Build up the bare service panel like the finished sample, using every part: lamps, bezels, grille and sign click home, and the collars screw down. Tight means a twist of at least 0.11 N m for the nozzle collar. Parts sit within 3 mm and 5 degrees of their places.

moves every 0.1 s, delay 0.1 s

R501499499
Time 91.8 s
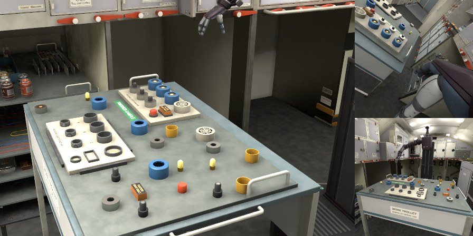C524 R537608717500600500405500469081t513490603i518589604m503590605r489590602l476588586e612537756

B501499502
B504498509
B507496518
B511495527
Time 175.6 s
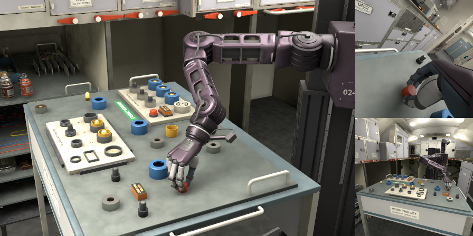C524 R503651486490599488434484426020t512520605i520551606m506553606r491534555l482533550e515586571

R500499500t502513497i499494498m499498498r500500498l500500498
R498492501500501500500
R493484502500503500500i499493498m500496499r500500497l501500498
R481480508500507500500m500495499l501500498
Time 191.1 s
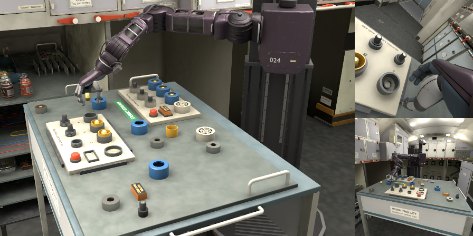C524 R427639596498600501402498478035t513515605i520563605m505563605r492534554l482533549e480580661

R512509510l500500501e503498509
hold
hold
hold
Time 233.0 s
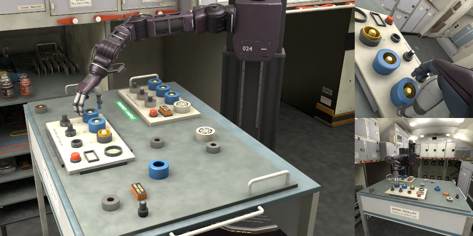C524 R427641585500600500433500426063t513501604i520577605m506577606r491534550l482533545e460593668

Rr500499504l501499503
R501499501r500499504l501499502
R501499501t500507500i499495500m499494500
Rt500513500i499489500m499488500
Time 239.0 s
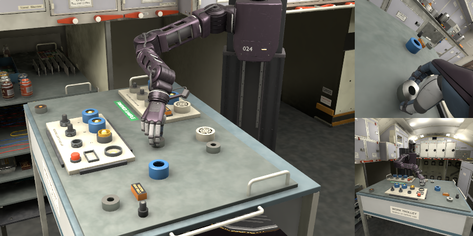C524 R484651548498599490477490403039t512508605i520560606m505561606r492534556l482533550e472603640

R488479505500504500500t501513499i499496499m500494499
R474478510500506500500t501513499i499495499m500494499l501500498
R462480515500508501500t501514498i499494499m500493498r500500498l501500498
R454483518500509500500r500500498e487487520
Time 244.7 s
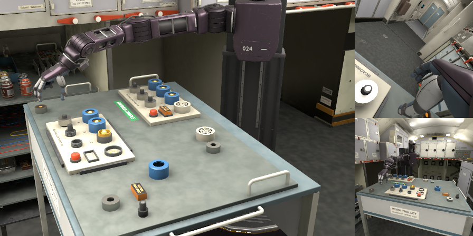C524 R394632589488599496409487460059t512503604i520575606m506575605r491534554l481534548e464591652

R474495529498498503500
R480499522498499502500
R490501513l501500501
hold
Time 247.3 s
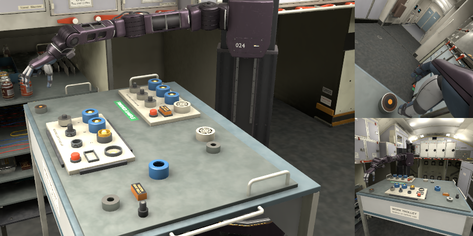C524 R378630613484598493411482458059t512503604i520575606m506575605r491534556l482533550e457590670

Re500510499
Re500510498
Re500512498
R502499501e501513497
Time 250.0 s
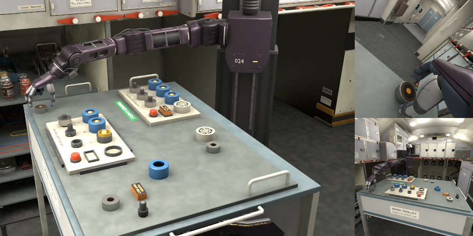C524 R378648612484598492411482458059t512503604i520575606m506575605r491534556l482533550e457607670

hold
R501506500t500505500i500496500m500495500
R501512500
R501511500t500505500i500496500m500495500
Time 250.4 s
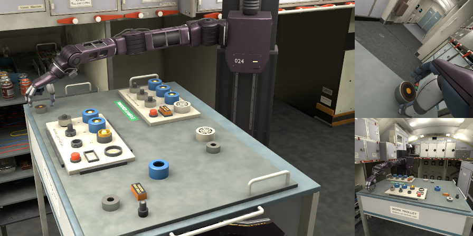C524 R378648612484598492411482458057t513504605i520574606m506574605r491534556l482533550e457607669

Rt500504500i500496500m500495500
Rt500504500i500495500m500495500
Rt500504500i500495500m500495500
Rt500504500i500495500m500495500
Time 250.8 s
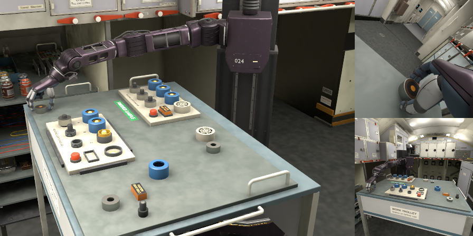C524 R378651612484598493411483458045t513510605i520568606m506567605r491534556l482533550e458609668

Rt500504500i500495500m500495500
Rt500499500i500494500m499500500
R502498501t500502500i499499500m500498500
R505493502t500508499i499498499m500496499r500500499
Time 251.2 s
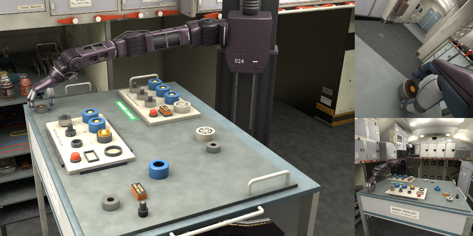C524 R378651612484598493411483458040t513511605i521563606m505564606r491534556l482533550e458609668

R510487504t501513498i499496499m500494498r500500497l501500498
R520487510t501510499i500497499m500496499
R531491516t501510499i500495500m500495499
R541496521t500511498i500494499m500494498r500500498l501500498
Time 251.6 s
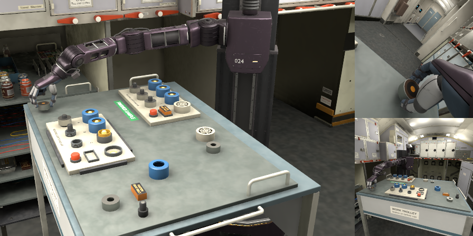C524 R381648613484598493411482458039t513512604i520563605m505564605r491534554l482533548e455607676

R546498523t500512498m500493498r500500498
R549500524t500513498i499494499r500500498l500500498
R548502523r500500498l500500498
R545505521r500500498
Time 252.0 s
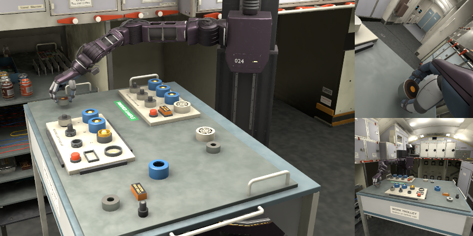C524 R398647622483598492411482458038t513512604i520562605m506563605r492534551l483533546e454602697

R540506519t501513498r500500498l500501498
R532508515
R524509511
R514507506r500501499l500501499
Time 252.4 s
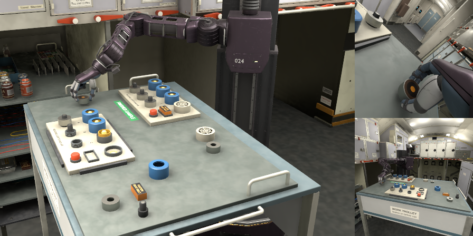C524 R413649629483598492411482458038t512512604i520563605m506563605r492534549l482534544e455597709

R506503503
hold
hold
Rr500501499l500501500
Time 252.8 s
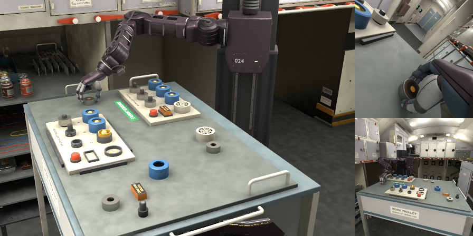C524 R417651631484598492411482458038t513512604i520563605m506563605r492534548l482535543e456596710

hold
R500500499
hold
hold
hold
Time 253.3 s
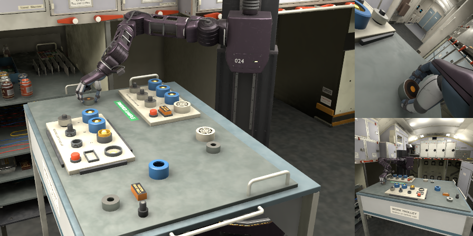C524 R417651631484598492411482458038t513512604i520563605m506563605r492535547l482535543e456596710

R501499499t501507500i500497500m500497500
Rt500499500i500499500m500499500
Rt500498500i500502500m500502500
R501498500t500496500i500504500m500504500
R501492500t500491500i500512500m500512500r500500501l500500501
R501486500t500492500m500510500r500500503l501498504
R501484500t500496500r500499503l500499503
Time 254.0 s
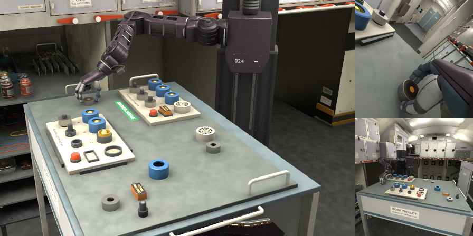C524 R417650631484598492411483458049t512507605i520568606m506569606r492535548l482535543e456596710

R501485500r500499505l500498504
R501490500t500501500r500499504l500499503
Rr500499504l501499503
Rr500500502
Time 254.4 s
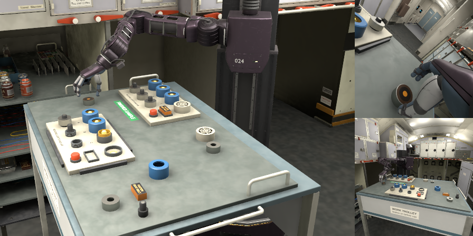C524 R417645631484598492411482458060t512503604i520575606m506575605r492534553l482533548e456595711

Rl500500501
Rr500500501l500500501
R501497500e499502500
R501491500e500495500
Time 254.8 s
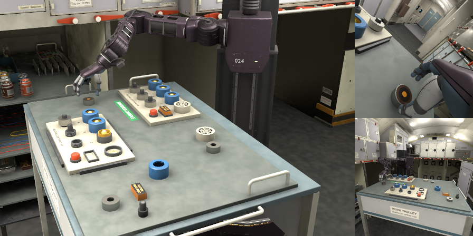C524 R417645631484598493411483458059t512503604i520575606m506575605r492534555l482533550e456595711

R501482499e500485500
R501475500e500479500
R501471500e500477500
R501473500e500476500
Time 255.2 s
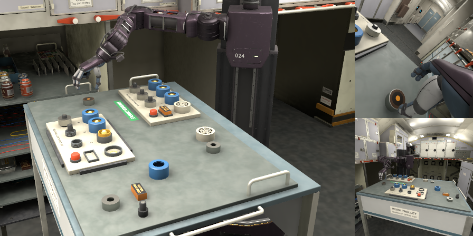C524 R417637631484598492411482458059t512503604i520575606m506575605r492534556l482533550e456591711

R501477500e500476499
R501482500e500478499
R501490500e500484499
hold
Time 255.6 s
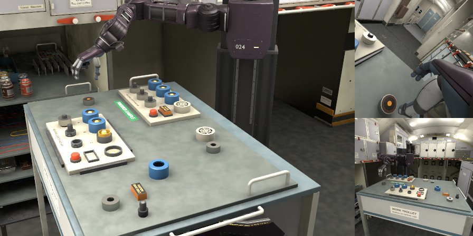C524 R417629631484598493411482458059t512503604i520575606m506575605r492534556l482533550e456582711

hold
hold
hold
R501509499501502497500
R500521499503503494500
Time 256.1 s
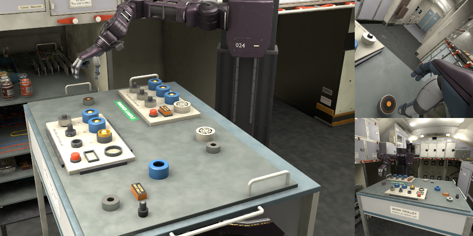C524 R417628631484598492411482458059t512503604i520575606m506575605r492534556l482533550e456580711

R500532498504504492500
R500535498504504492500
R500532499503505492500
R500525500503504493500
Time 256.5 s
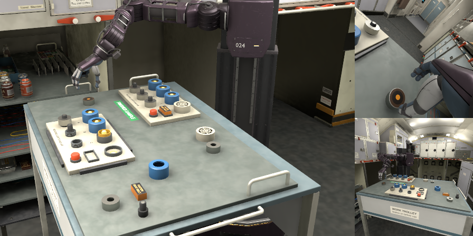C524 R416639631494600497408493462059t512503604i520575606m506575605r492534556l482533550e455582707

R501515500
hold
R501500499500500500500
hold
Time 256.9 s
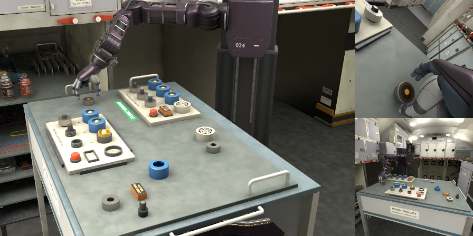C524 R416646631500600500406500465059t512503604i520575606m506575605r492534556l482533550e454584703

hold
R501507500t500505500i499496500m500495500
R502514501
R502513501t500505500i500496500m500495500
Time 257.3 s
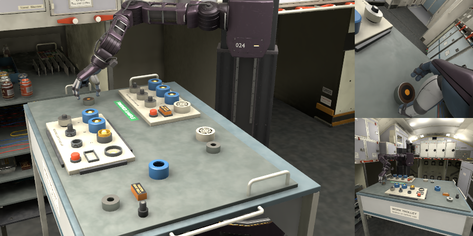C524 R416647631500600500406500465057t512504604i520574606m506574606r492534556l482533550e454584703

Rt500505500i500496500m500495500
Rt500504500i500496500m500495500
Rt500504500i500495500m500495500
Rt500504500i500495500m500494500
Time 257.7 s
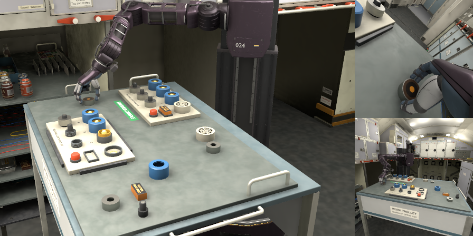C524 R417651631500600500406500465045t513511604i520569606m506567606r492534556l482533550e454585702

Rt500504500i500495500m500494500
Rt500499500i500494500m500500499
R500498500t500501500i500499500m500498499
R499492500t500506499i500499499m500496499r500500499
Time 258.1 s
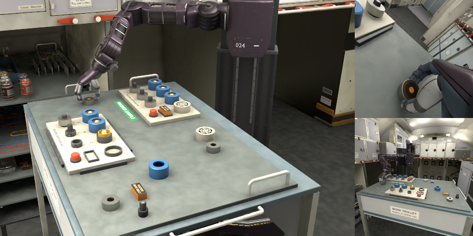C524 R417651631500600500406500465040t513511605i520564606m506564606r492534556l482533550e454585702

R497485501500501500500t501512499i500497499m500494499r500500498l500500498
R491478504500502500500t501510499m500495499r500500497l501500498
R484475507500503500500t500510499i499496500m500494499l501500498
R478474508500504500500t500511499i499495500r500500498l501500498
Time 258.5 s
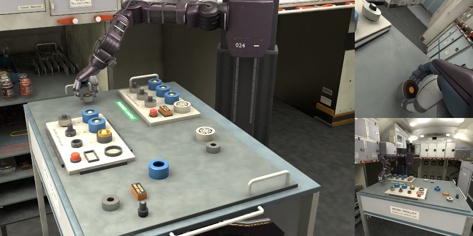C524 R415646632500600500406500466038t513512605i520564605m506563605r492534554l482533549e454584704

R476477509500504500500t500512498m499493498r500500498l500500498
R477483509500503500500t500513498i499494499r500500498l500500498
R481489508500503500500r500500498l500500498
R490495505m500493498r500500498
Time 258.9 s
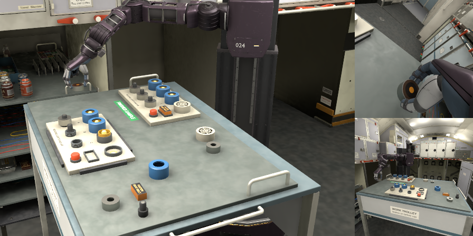C524 R406637635501600500404500470038t513513604i520563606m505563605r492534551l482533546e454583704

R497498501500501501500r500500498l500501498
hold
hold
R501499500r499501499l500501499
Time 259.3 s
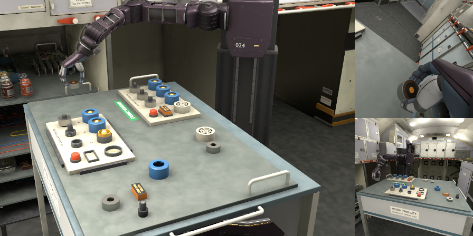C524 R403636636500600500404500472038t513513604i519563606m505563605r492533549l482534544e454583704

B502501500
B507505500
B514510500
Rr500501499 B521515500
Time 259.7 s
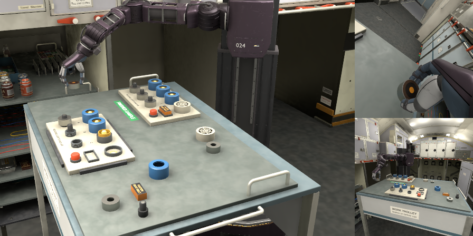C524 R403636635500600500404500472038t513513604i519563606m505563605r491534548l482535543e455583703

B529519500
B535524500
B541528500
B545531501
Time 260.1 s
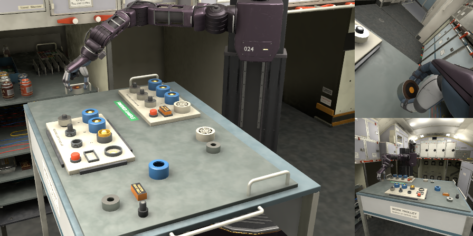C524 R410636620500600500404500472038t513513604i519563606m505563605r492535547l482535543e461583690

B549534501
B553536500
B556538500
B558540500
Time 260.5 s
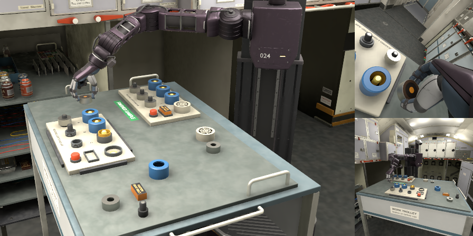C524 R422636596500600500404500472038t513513604i519563605m505563605r492535547l482535543e472583667

B558540500
B558539500
B557538501
B554537501
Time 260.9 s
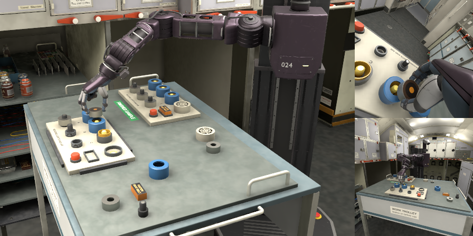C524 R435636568500600500404500472038t513513604i519563606m505563605r492535547l482535543e486583640

B551535500
Rt499512498r500501499 B546532500
B541528500
B535525500
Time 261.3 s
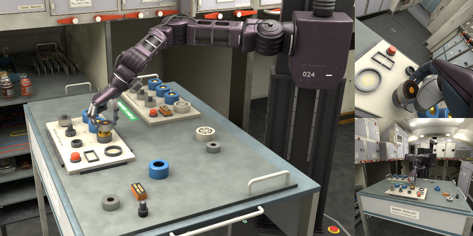C524 R447636544500600500404500472038t512513604i519563605m505563605r492536547l482535543e497583615

B530520500
B523516500
R501499501 B516511500
B508506500
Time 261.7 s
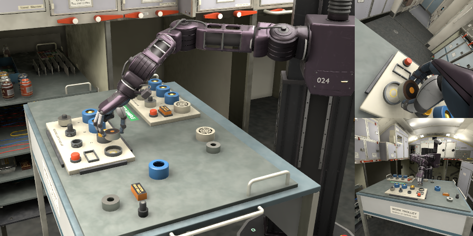C524 R453636531500600500404500472038t511512604i519563605m505563605r492536547l482535543e504583600

hold
hold
R500513499502500501500 B500500500
R499525495503500502500
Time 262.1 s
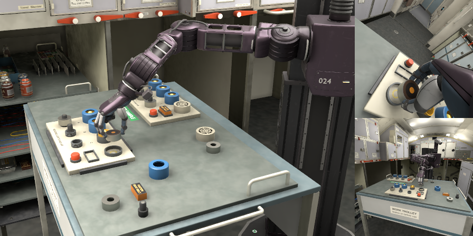C524 R454636530500600500404500472038t511512604i519563605m505563605r492536547l482535543e505583598

R500523495
R500511498501500501500
R501503500
R501503501
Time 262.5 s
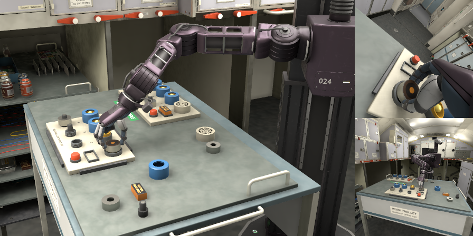C524 R453644529498600503404499472038t511512604i519563605m505563605r492536547l482535543e505585595

R501506500t501513498i500495499
R501507500
R501505501
hold
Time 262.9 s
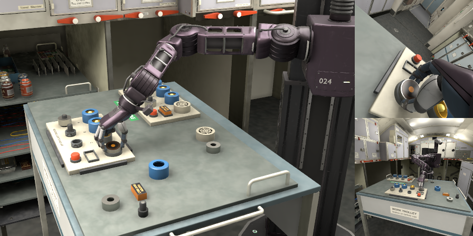C524 R453646529498600503404499472038t512513604i520563605m505563605r492536547l482535543e505585594

hold
hold
Rt500506499i499497499m500496499
Rt501500500i500500501m500499500
Rt500498500i500502500m500502500
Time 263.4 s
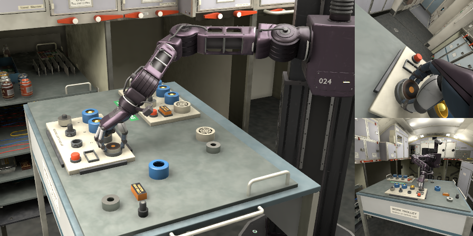C524 R453646529498600503404499472038t512512604i520563605m505563605r492536547l482535543e505585594

R502497500t500496500i500504500m500505500
R506489497500497500500t499490500i500511500m500512500r500500501l500500501
R512482492500493500500t500487500i500515500m500516500r500498505l501498502
R526483483499487500500t500491500m500511500r500499504l500499504
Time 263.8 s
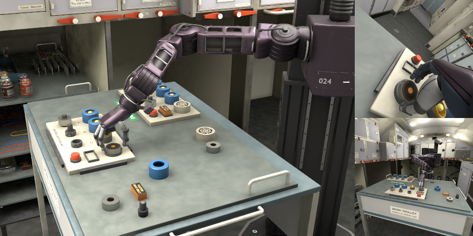C524 R454644528498600503405499469054t512505605i520572606m505572605r492536547l482535543e505585595

R538489475499483499500r500498504l500499503
R546494469499480499500r500499504
R548498467499480499500r500500504l500500501
R547501469499480499500l500500501
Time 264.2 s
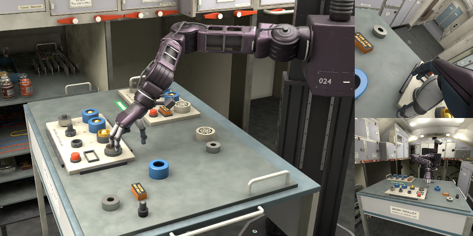C524 R469640518498600501415499448069t512498604i520580605m505580605r492533553l482533547e505584596

R544504471499481499500l500500501
R536507477499484498500r500500501l500500501
R527508483500487498500l500500501
R515506490500492499500l500500501
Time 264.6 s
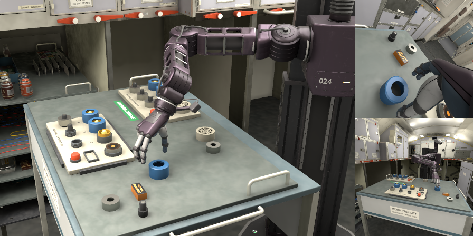C524 R485642508500600500429500429069t512498604i520580605m505580605r492534555l482533548e505586592

Rl501500502
R502500500
hold
hold
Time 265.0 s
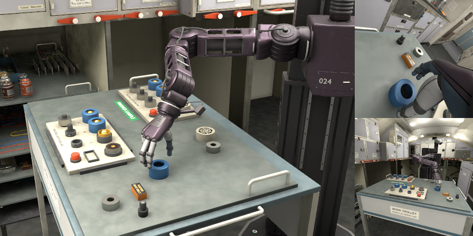C524 R487643506500600500433500426069t512498604i520580605m505580605r492534556l482533550e505587591

R501511499t500505500i500496500m500495500
R501520499
R501517499500499500500t500505500i500496500m500495500
Rt500505500i500496500m500495500
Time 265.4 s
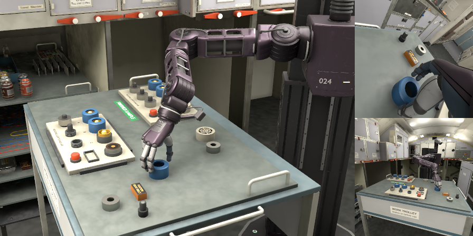C524 R487648506500600500433500426061t513502604i520577605m505576605r492534556l482533550e505588590

Rt500505500i500496500m500495500
Rt500505500i500496500m500495500
Rt500505500i500495500m500495500
Rt500499500i500495500m501500500
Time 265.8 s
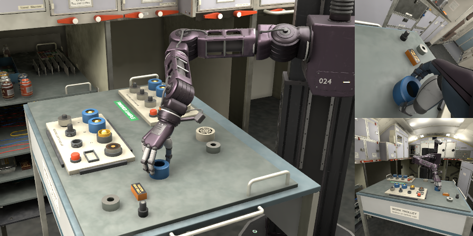C524 R487649506500600500434500425052t513507604i520572605m505571605r492534556l482533550e505588589

Rt500499500i500495500
R501498501500501500500t500504500i500499500m500498500
R498492503500503500500t501513500i499497500m500494499r500500498l500500499
R493485508500505500500t501520498i499494499m499491498l500500498
R483482518500510500500t501520498i499492499m500491498r500500497
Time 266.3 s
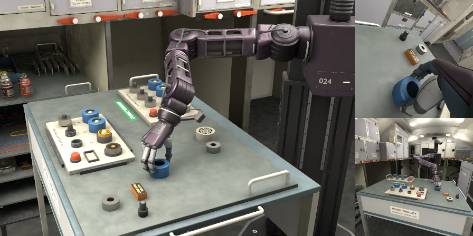C524 R487648506500600500432500426050t513507605i520569606m505570606r492534555l482533550e505588590

R474483527500513500500t501519497i499491499m500490498l501500498
R467484534500516500500r500500498l501500498
R463485538500517500500i499491499r500500498
R461487540500517500500r500500498l500500498
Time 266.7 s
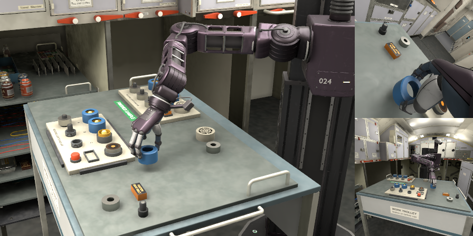C524 R478641516500600500421500438048t513509605i520569605m505570605r492534552l483533547e505583597

R460488540500517501500e504493520
R460489540500517501500r500500498l500500498
R460490540501517500500
R463493538501517500500t500519497r500500498l500500498
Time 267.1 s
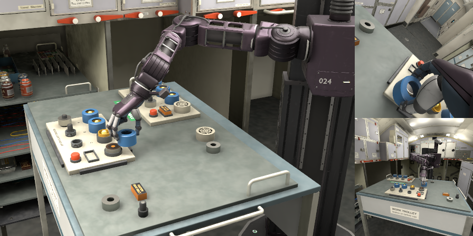C524 R461636531500600499409500458048t513509604i520569605m505570605r492534550l482533545e507580604

R466495535500516500500
R472500529500515501500
R479503522501513501500r499501499l500501499
R489503512
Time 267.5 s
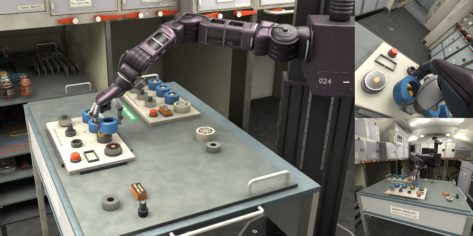C524 R447635546500600499402500479048t512509604i520569605m505570605r492534548l482533544e508578607

R496500504500503500500
R500499500
Rr500501499l500501500
hold
